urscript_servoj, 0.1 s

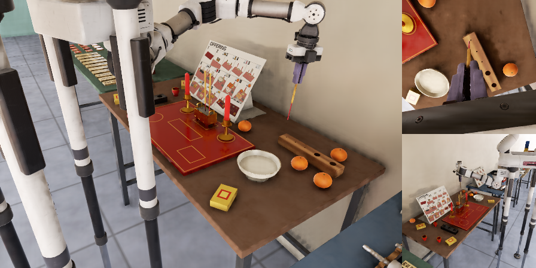R joints -7 108 95 82 71 92 -129, 711 -318 265, -3 6 -100, 82 -57 -6, 6. Torso joints 683. Base. Camera -311 -653 631, 69 52 -50, 60 -80 1
servoj([-0.1179, 1.8791, 1.6538, 1.4294, 1.2467, 1.6026, -2.2547])
rq_move(241)
set_torso([0.683])
set_base([0.000, 0.000, 0.0000])

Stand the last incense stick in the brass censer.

servoj([-0.1610, 1.9214, 1.6174, 1.3936, 1.2144, 1.6537, -2.1901])
rq_move(254)
set_base([0.000, 0.000, -0.0001])
